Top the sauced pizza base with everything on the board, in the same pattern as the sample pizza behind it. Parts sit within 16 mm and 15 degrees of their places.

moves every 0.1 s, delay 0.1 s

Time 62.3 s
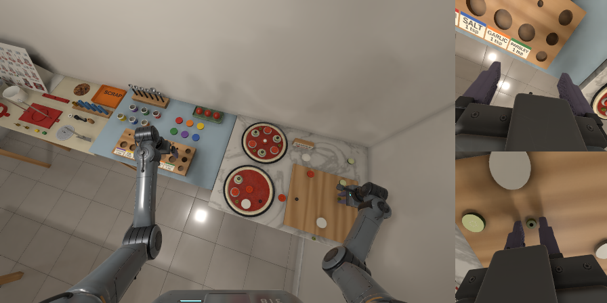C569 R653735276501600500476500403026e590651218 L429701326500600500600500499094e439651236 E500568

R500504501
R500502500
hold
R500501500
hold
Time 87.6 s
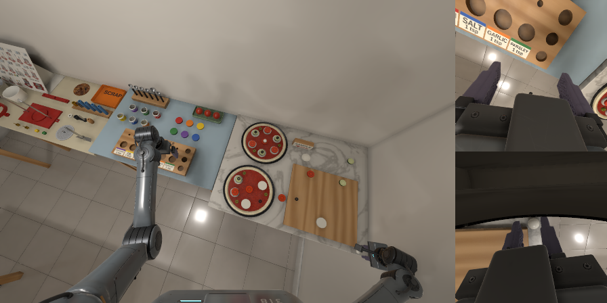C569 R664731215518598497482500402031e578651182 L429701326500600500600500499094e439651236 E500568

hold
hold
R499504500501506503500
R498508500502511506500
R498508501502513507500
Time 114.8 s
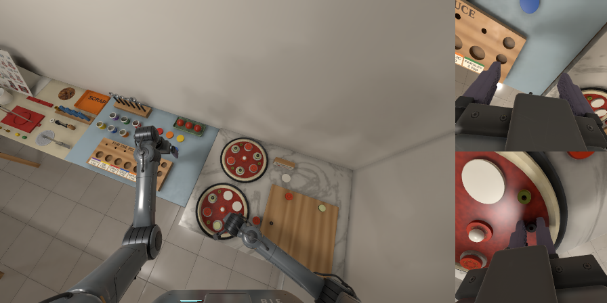C568 R503732249500600500568500427016e573649199 L421696327500600500600500500094e431646237 E500568

hold
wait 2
R499492499
R495483499500498500500
R483477498500492500500
R471476497500487499500
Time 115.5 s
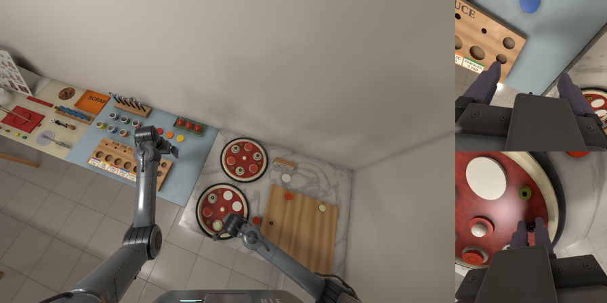C568 R501727249500600500570500429015e573649199 L421696327500600500600500500094e431646238 E500568

R463482496500485499500
R464492496500486500500
R474502497500490500500
R485507498500494500500
R493506499
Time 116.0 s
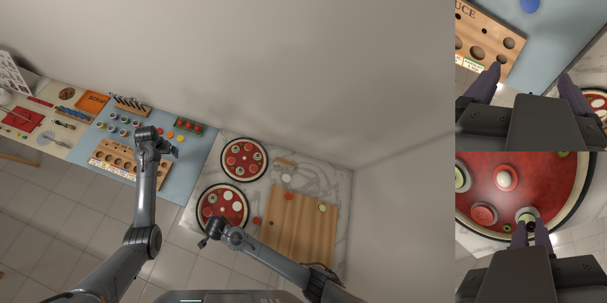C568 R484722247501600500585500448015e564651208 L421696327500600500600500500094e431646237 E500568

hold
hold
hold
R501507500499499500500
R501513500
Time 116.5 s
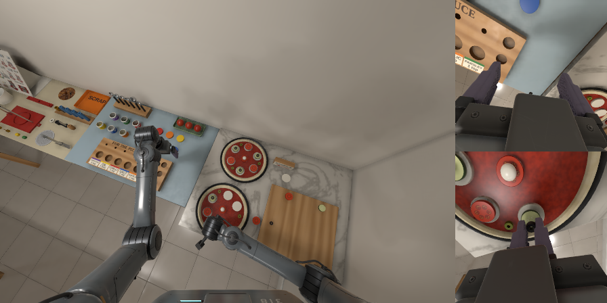C568 R484724247500600500586500449015e563651208 L421696327500600500600500500094e431646237 E500568

R501512500
R501508501500500501506
hold
R500501500500500500500
hold
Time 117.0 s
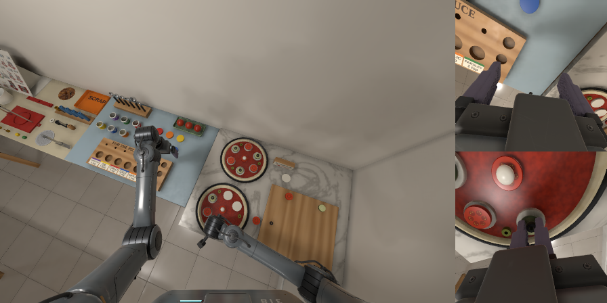C568 R484728247500600499586500449021e562651208 L421696327500600500600500500094e431646237 E500568

hold
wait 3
R501492500
R504484500500500500524
R517482502500498500500
R533484505500496500500
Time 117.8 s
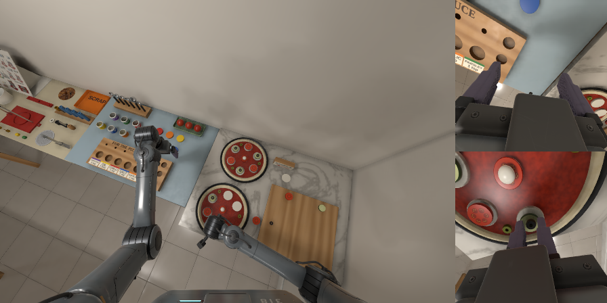C568 R485723247500600500586500449021e566650205 L421696327500600500600500500094e431646238 E500568

R545488507500495500500
R550491507500495500500
R551494508500495500500
R552496508500495499500
R552497508501495499500
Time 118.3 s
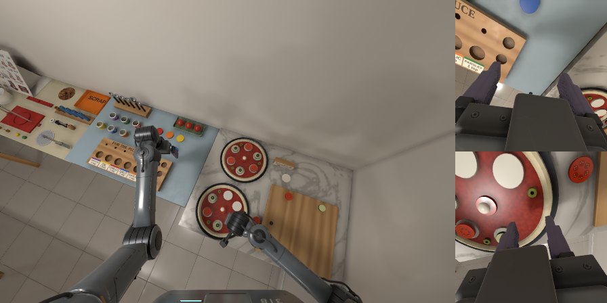C568 R511718251499600499591500458045e578646190 L421696327500600500600500500094e431646238 E500568

R551497508501494500500e503491473
R552498508500494500500
R552499509500495499500
R552499508500495499500
R553499509500495500500
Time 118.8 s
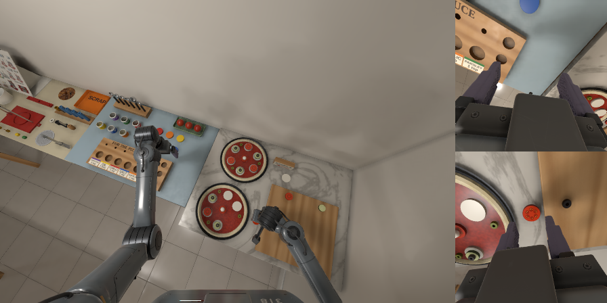C568 R540717255500600500595500468045e573642175 L421696327500600500600500500094e431646237 E500568

R553500509500495500500
R552501509500495499500
R553501509500495499500
R554502509500495499500
R552502508500495499500e491510527
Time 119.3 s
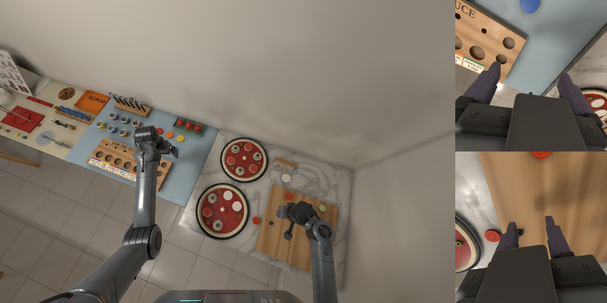C568 R569717259499600500597501478045e556645179 L421696327500600500600500500094e431646237 E500568

R552502508500495499500e499510531
R552503509500495500500e506509532
R552504509500495500500
R553504508500495499500
R551505507500495499500
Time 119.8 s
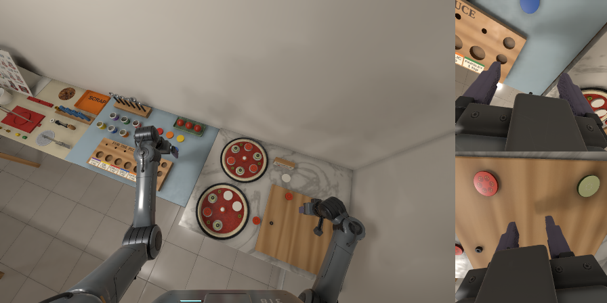C568 R601719264500600500599500489045e561650196 L421696328500600500600500500094e431646237 E500568

R545506507500496500500
R537507506500497500500
R526509504500497499500
R516509502
R507505501
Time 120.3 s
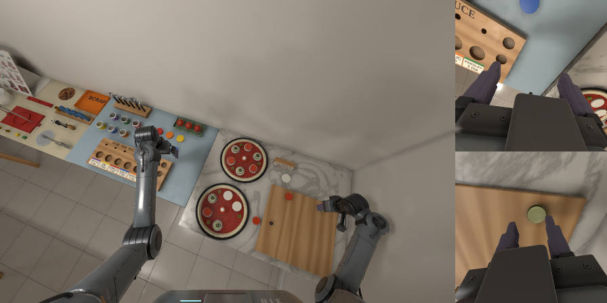C568 R619724267500600500600500495045e577648200 L421696327500600500600500500094e431646237 E500568

hold
hold
hold
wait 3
R499500500
hold
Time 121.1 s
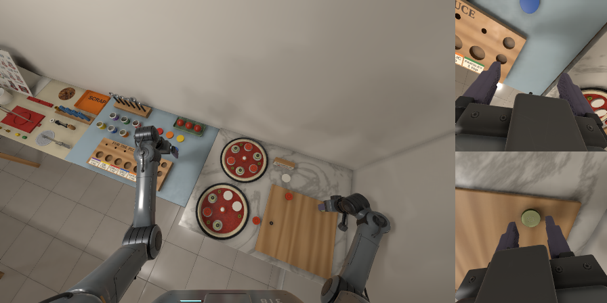C568 R619724267500600500600500495045e577648200 L421696327500600500600500500094e431646237 E500568

hold
hold
R500507500
R500514500
R501515499500499500500
R500512500500499500489
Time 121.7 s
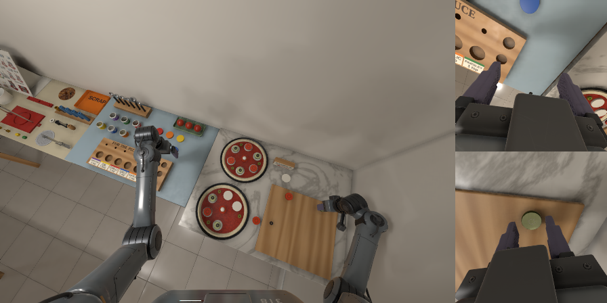C568 R619728267500600500600500495045e580647198 L421696327500600500600500500094e431646237 E500568

R500508501
R500505500
R500502500
hold
hold
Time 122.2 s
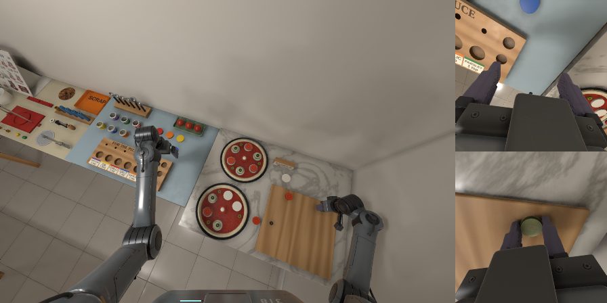C568 R619731267500600500600500495034e582647198 L421696327500600500600500500094e431646237 E500568

R498493500
R493486500
R480484501
R467485501
R467489500
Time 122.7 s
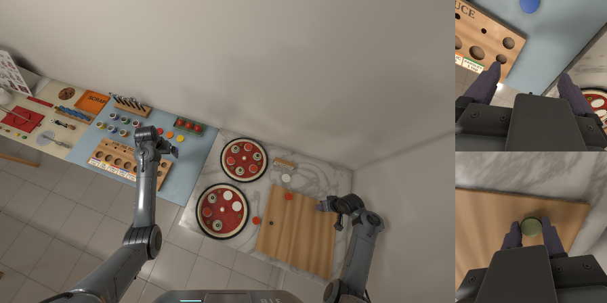C568 R611725267500600500600500496034e573649197 L421696327500600500600500500094e431646237 E500568

R482495500
hold
hold
hold
R498493500
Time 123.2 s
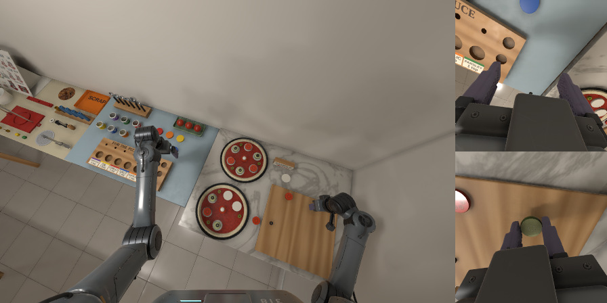C568 R606723267500600500600500495034e570649196 L421696327500600500600500500094e431646237 E500568

R493486500
R480485501
R467487501
R457490501
R452493501
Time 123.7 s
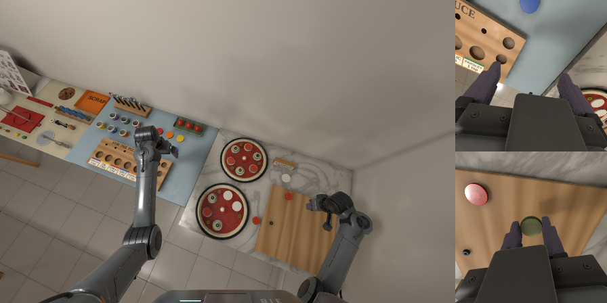C568 R596717268500600500600500495034e556650197 L421696327500600500600500500094e431646237 E500568

R450496500
R449498501
R449500501
R449501501
R450502501
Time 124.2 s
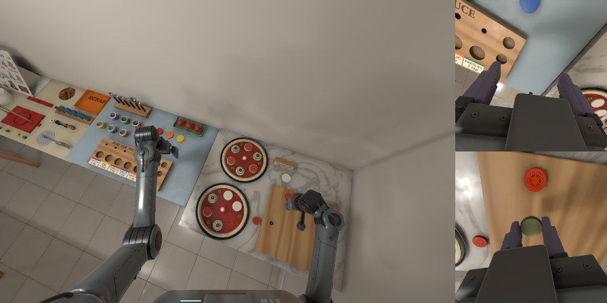C568 R568715268501600500600499495034e557648186 L421696327500600500600500500094e431646238 E500568

R449503502
R449504501
R449504501
R449505501
R449506501
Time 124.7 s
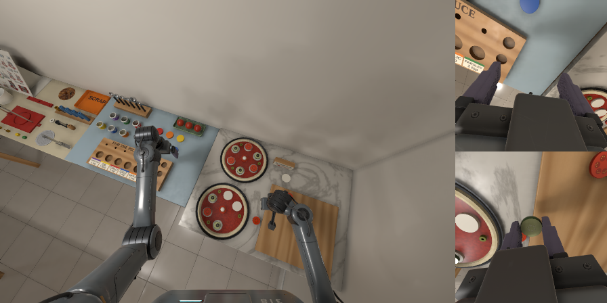C568 R539717269501600500600499495034e568648190 L421696327500600500600500500094e431646238 E500568

R450508501
R452509501
R458509501
R465510501
R476511500
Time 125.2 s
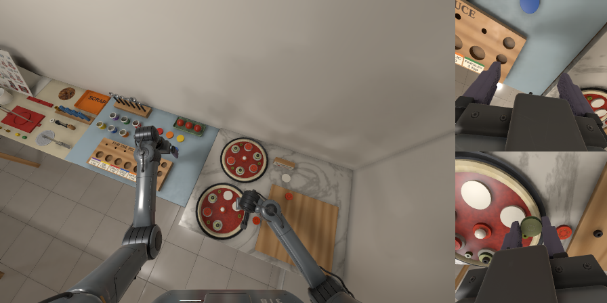C568 R514722269501600500600499495034e568650204 L421696327500600500600500500094e431646237 E500568

R486510500e499501514
R494505500e501500509
hold
R500500500
hold
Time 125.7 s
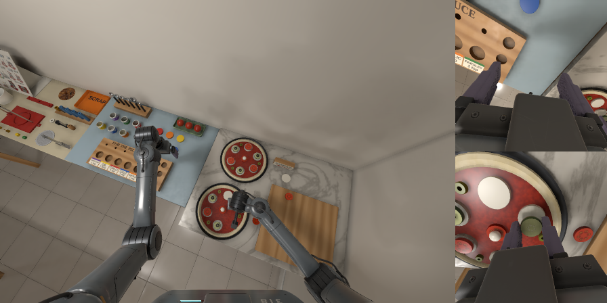C568 R509725270500600500600500495034e568650208 L421696327500600500600500500094e431646237 E500568

hold
hold
hold
R501500500
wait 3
R500507500
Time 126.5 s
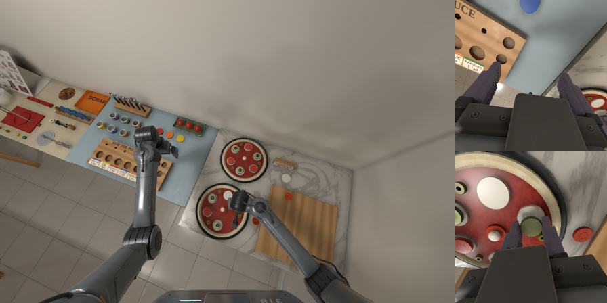C568 R509725270500600500600500495034e568650208 L421696327500600500600500500094e431646237 E500568

R499513500500501500500
R500512501
R499507501500500500505
R500503500
hold
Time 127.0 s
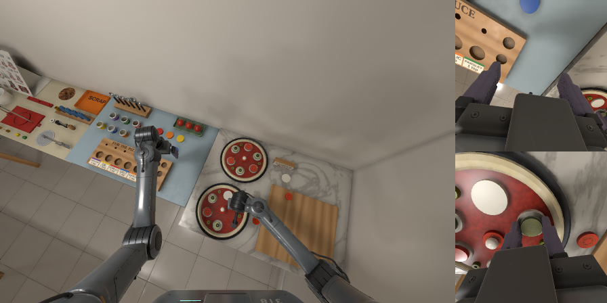C568 R509730270500600500600500495034e569650210 L421696327500600500600500500094e431646237 E500568

hold
hold
hold
R501493500
R504486498500501500487
R513481493500506500500
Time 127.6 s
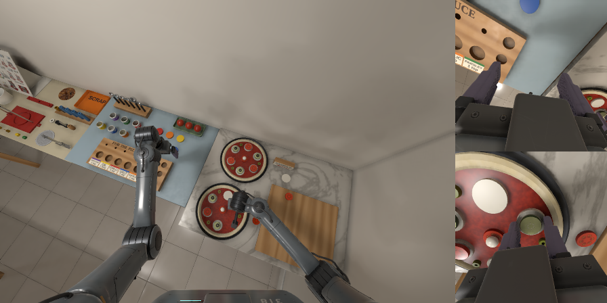C568 R510726269500600500600500493039e569650208 L421696328500600500600500500094e431646237 E500568

R524480488500512500500
R534483483500515500500
R539488481500517500500
R542494480500517500500
R542497480500517500500
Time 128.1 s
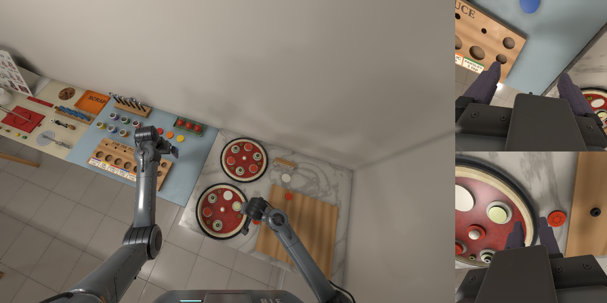C568 R528719260499600500594501467026e574646187 L421696327500600500600500500094e431646238 E500568

R542500480500517500500
R541504480500517500500
R536508482500515499500
R529510486500512499500e511490485
R520511491501508500500
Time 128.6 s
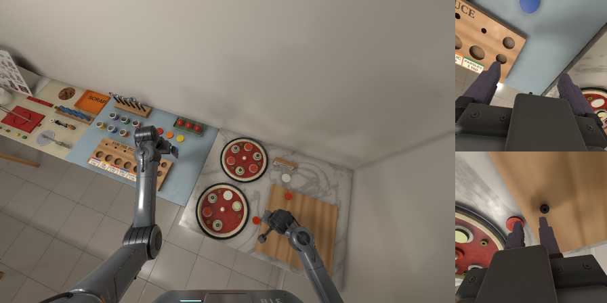C568 R549722250500600500580500440026e578639171 L421696327500600500600500500094e431646238 E500568

R511511495500505500500
R504507498
hold
hold
hold
R501507501
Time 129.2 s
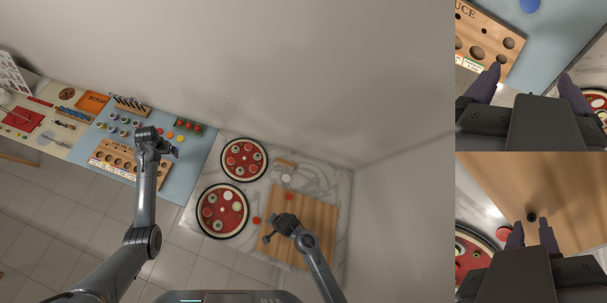C568 R551725249500600500578500437026e579638170 L421696327500600500600500500094e431646237 E500568

R502513501
R502513501
R501511500500500500490
R500508500
R500505500
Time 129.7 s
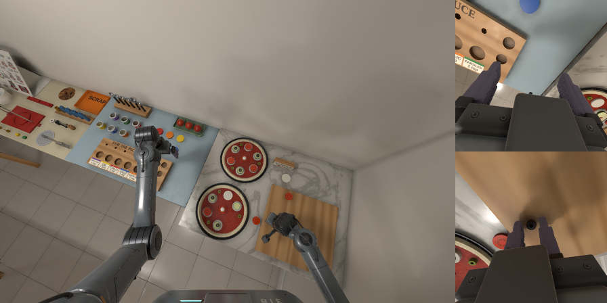C568 R552731249500600500578500437026e582639173 L421696327500600500600500500094e431646237 E500568

hold
hold
hold
hold
hold
R499493501
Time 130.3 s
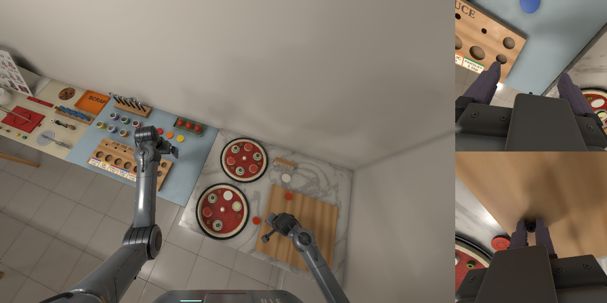C568 R552731249500600500578500437017e582639174 L421696327500600500600500500094e431646237 E500568

R496485502500501500500
R486480506500506500500
R476479511500512500500
R466481516500515500500
R461485519500517499500
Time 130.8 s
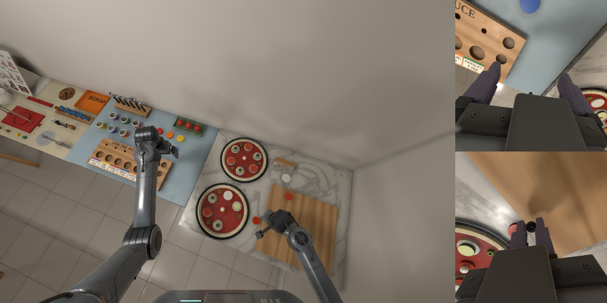C568 R542721254500600500567500426017e575641174 L421696327500600500600500500094e431646238 E500568

R458490520500517499500
R458494521500517500500
R457497520500517501500
R458500520500517500500
R462504518500515500500
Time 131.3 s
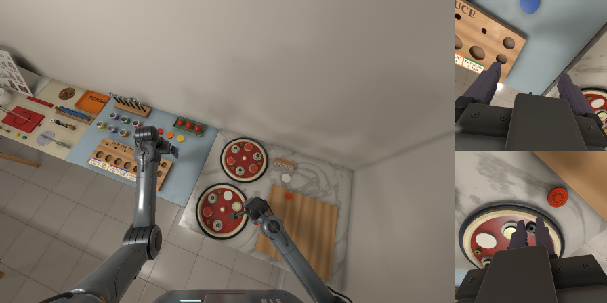C568 R516719266501600500537500407017e570648192 L421696327500600500600500500094e431646237 E500568

R470508515501512500500
R480510509500508500500
R489511505500505500500
R495507502
hold
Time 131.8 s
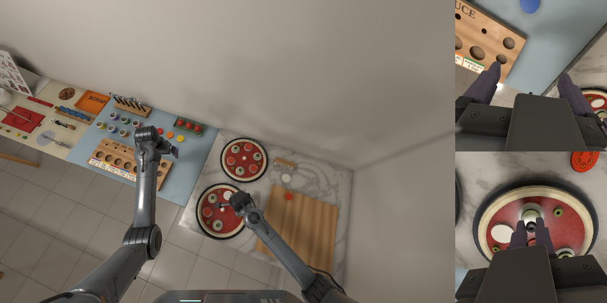C568 R508723270501600500526500403017e565650201 L421696327500600500600500500094e431646237 E500568

hold
hold
R500507500500500501500
R501513500
R500512499
R500507500500500500504
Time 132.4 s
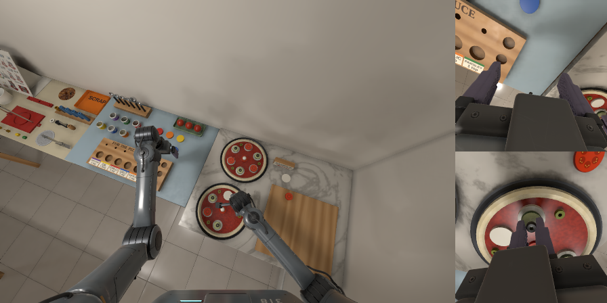C568 R509727270500600500526500404017e564650201 L421696327500600500600500500094e431646237 E500568

R500503500
R500501500
hold
hold
hold
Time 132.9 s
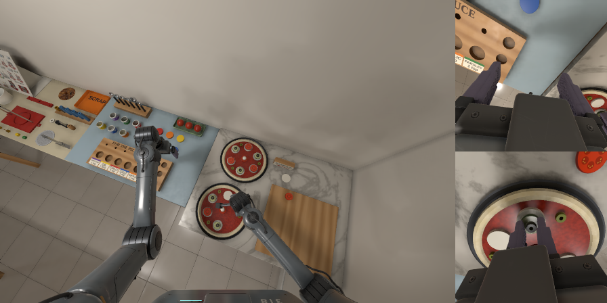C568 R509728270500600500526500404021e563650201 L421696327500600500600500500094e431646237 E500568

R500492500
R503485501500500500528
R514481503500502500500
R527481504500503500500
R538485506500503500500
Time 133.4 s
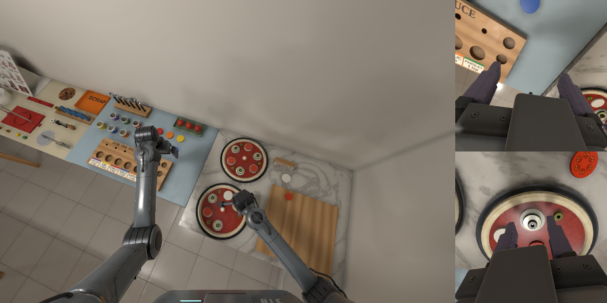C568 R517720271500600500523500403049e566650197 L421696327500600500600500500094e431646237 E500568

R545489508500504500500
R548493509500504500500
R549497509500504500500
R548499509500504500500
R549500509500504499500
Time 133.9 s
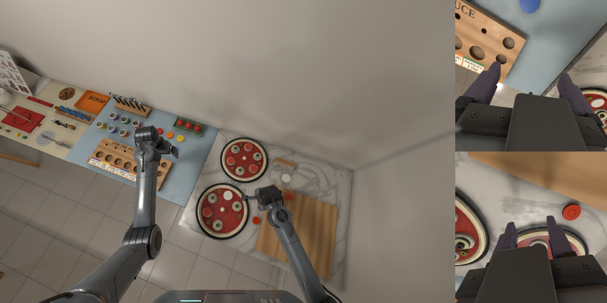C568 R541717275499600500517501401049e562648188 L421696327500600500600500500094e431646238 E500568

R549502509500504499500
R549504509500504499500
R547506509500504500500
R546507509500504500500
R540508508500504499500
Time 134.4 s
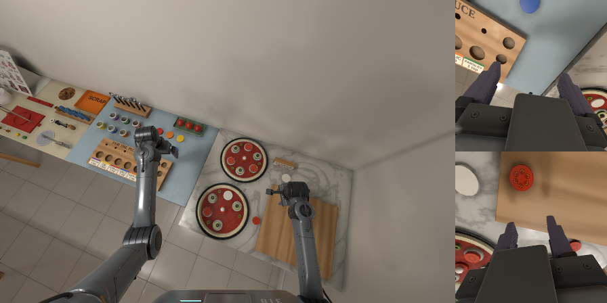C568 R567719280499600500509500400049e554649192 L421696327500600500600500500094e431646237 E500568

R533510506500503499500
R522511504e507502510
R512510502500501500500
R506506501
hold
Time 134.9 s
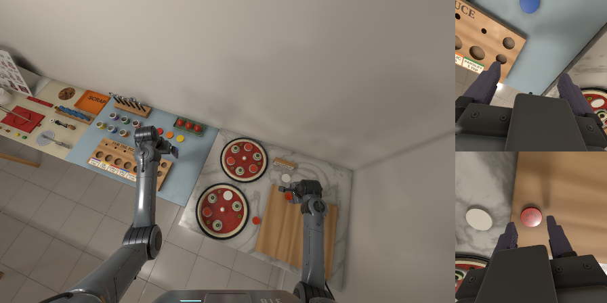C568 R578725282499600500506500400049e556650197 L421696327500600500600500500094e431646237 E500568

hold
hold
R501507499500501499500
R501513499
R501514499
R499511500500500500489
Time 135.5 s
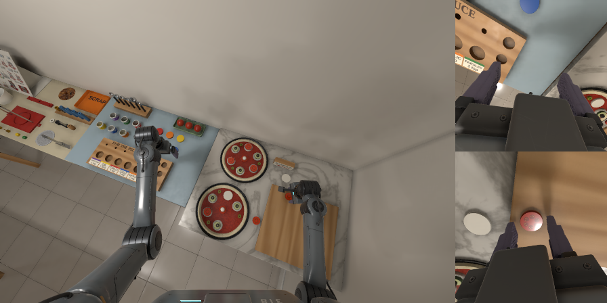C568 R579728282500600500505500400049e558650197 L421696327500600500600500500094e431646237 E500568

R500508500
R500505500
hold
hold
hold
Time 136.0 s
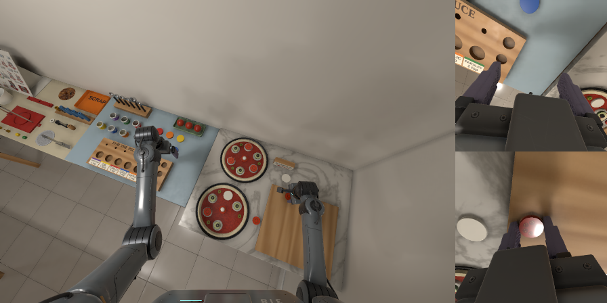C568 R578731282500600500505500400038e559650198 L421696327500600500600500500094e431646237 E500568

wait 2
R499493500
R495485500
R483481500
R471480500
R460481500500499500500
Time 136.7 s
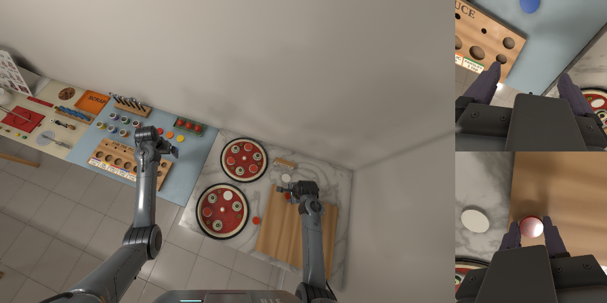C568 R573725282500600500505500400038e557650195 L421696327500600500600500500094e431646238 E500568

R454483501
R451487501
R451489501
R451491501
R450493501
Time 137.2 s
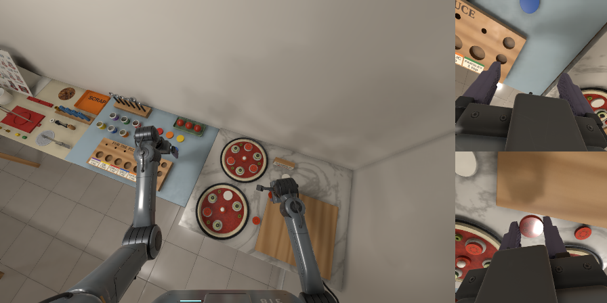C568 R545716282501600500505500400038e561649194 L421696327500600500600500500094e431646237 E500568

R449495500
R449496501
R450499501
R450502501
R450505501
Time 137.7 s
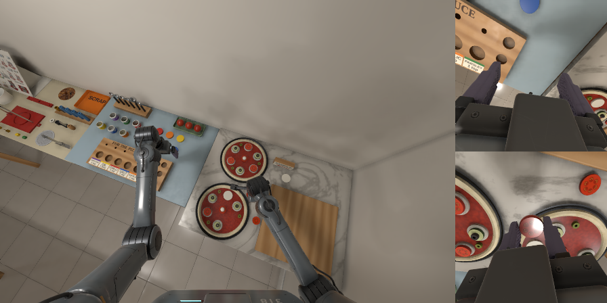C568 R517715283501600500505500400038e561651205 L421696327500600500600500500094e431646237 E500568

R453509501
R461514501
R470518500
R482518500
R493515500
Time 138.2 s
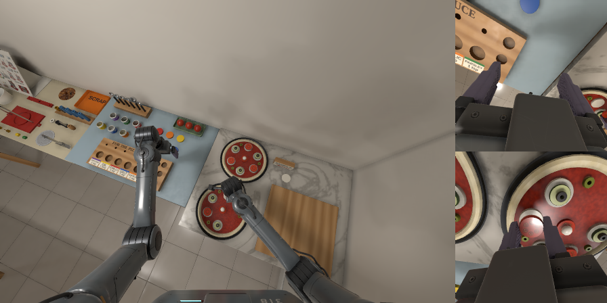C568 R498722283501600500505500400038e552651214 L421696327500600500600500500094e431646237 E500568

R498508500e501500502
hold
hold
R500500500
R500501500
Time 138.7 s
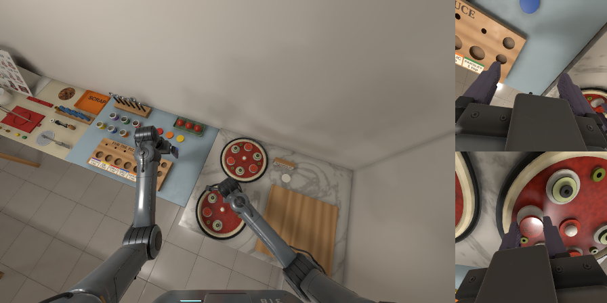C568 R497725283500600500505500400038e553651214 L421696327500600500600500500094e431646237 E500568

R500507501
R499512501
R499511500
R500507500500500501506
R501504500
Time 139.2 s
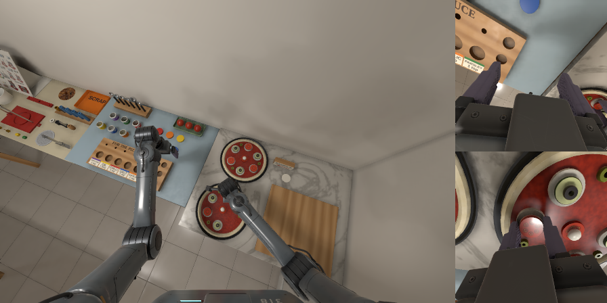C568 R497729284500600500505500400038e551650215 L421696327500600500600500500094e431646237 E500568

hold
R500500500
hold
hold
hold
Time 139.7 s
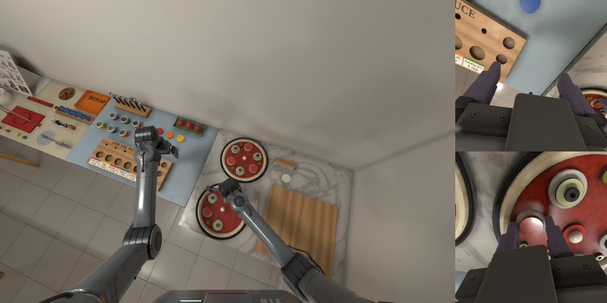C568 R497730283499600500505500400044e551650215 L421696327500600500600500500094e431646237 E500568

hold
R501491500
R504482501500500500515
R516477505500503500500
R531476510500506499500
R542479512500507499500
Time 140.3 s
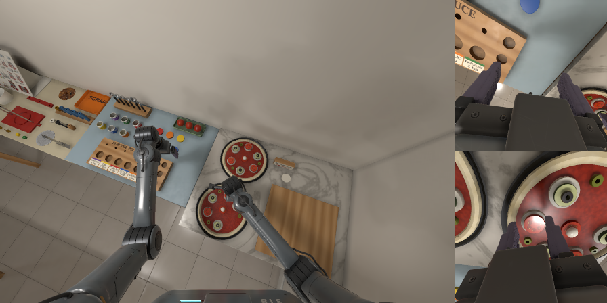C568 R507719286500600500500500400059e555651212 L421696327500600500600500500094e431646238 E500568

R548483514500508500500
R551486515500508500500
R552488516500508500500
R552491516500508500500
R552493515500508499500
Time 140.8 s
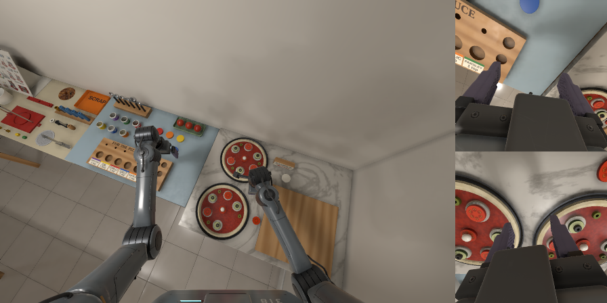C568 R533713294499600500486500401059e558651207 L421696327500600500600500500094e431646238 E500568

R552495515500508499500
R552497516500508499500
R552500516500508499500
R553502516500508500500
R552508515500508500500
